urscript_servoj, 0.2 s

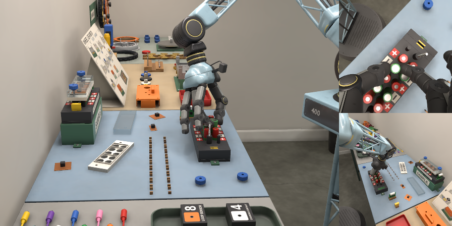R joints 92 53 74 124 -32 60 -17, 450 -188 91, -11 45 -89, 95 32 4, 14, tips 0 -20 176, 30 94 177, 0 17 178, -30 95 177. Torso joints 476. Camera 1043 862 558, -37 -86 -35, -92 39 0
servoj([1.6099, 0.9179, 1.2932, 2.1647, -0.5504, 1.0519, -0.2980])
rq_move(231)
set_thumb([0.000, -0.020, 0.176])
set_index([0.030, 0.094, 0.177])
set_middle([0.000, 0.017, 0.178])
set_ring([-0.030, 0.095, 0.177])
set_torso([0.476])

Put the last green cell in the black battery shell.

rq_move(229)
set_thumb([0.000, -0.021, 0.176])
set_middle([0.000, 0.018, 0.178])
